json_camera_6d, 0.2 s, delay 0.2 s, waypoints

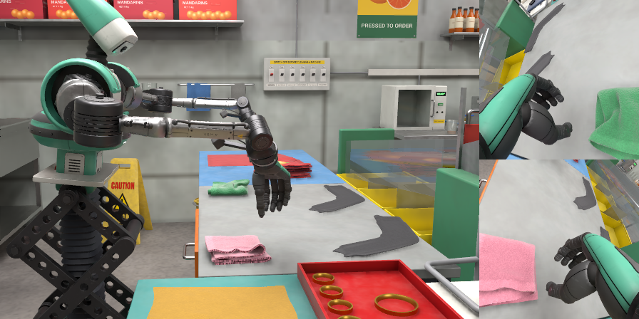R 61 118 1202, -1 99 16, 34 -15 93, 39, tips 15 20 124, 21 74 125, 4 74 125, -13 74 122, -28 76 109. L 59 2 1859, 0 99 16, -54 -14 83, 39, tips 15 -20 124, 21 -73 125, 4 -74 125, -12 -74 122, -28 -76 109. Base. Camera 1240, 0 -99 -17
{"right": {"position": [0.061, 0.118, 1.202], "rotation": [-0.940, -0.060, 0.337, 0.342, -0.149, 0.928], "gripper": 0.039, "thumb": [0.015, 0.020, 0.124], "index": [0.021, 0.074, 0.125], "middle": [0.004, 0.074, 0.125], "ring": [-0.013, 0.074, 0.122], "little": [-0.028, 0.076, 0.109]}, "left": {"position": [0.059, 0.002, 1.859], "rotation": [-0.844, 0.084, -0.530, -0.536, -0.140, 0.832], "gripper": 0.039, "thumb": [0.015, -0.020, 0.124], "index": [0.021, -0.073, 0.125], "middle": [0.004, -0.074, 0.125], "ring": [-0.012, -0.074, 0.122], "little": [-0.028, -0.076, 0.109]}, "base": [0.000, 0.000, 0.000]}

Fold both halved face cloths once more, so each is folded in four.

{"right": {"position": [0.067, 0.118, 1.202], "rotation": [-0.941, -0.058, 0.332, 0.337, -0.150, 0.930], "gripper": 0.039, "thumb": [0.015, 0.020, 0.124], "index": [0.021, 0.074, 0.125], "middle": [0.004, 0.074, 0.125], "ring": [-0.013, 0.074, 0.122], "little": [-0.027, 0.076, 0.109]}, "left": {"position": [0.057, 0.003, 1.859], "rotation": [-0.825, 0.088, -0.559, -0.566, -0.136, 0.813], "gripper": 0.034, "thumb": [0.015, -0.023, 0.124], "index": [0.021, -0.070, 0.125], "middle": [0.004, -0.070, 0.125], "ring": [-0.012, -0.070, 0.122], "little": [-0.028, -0.072, 0.109]}, "base": [-0.001, -0.001, -0.001]}
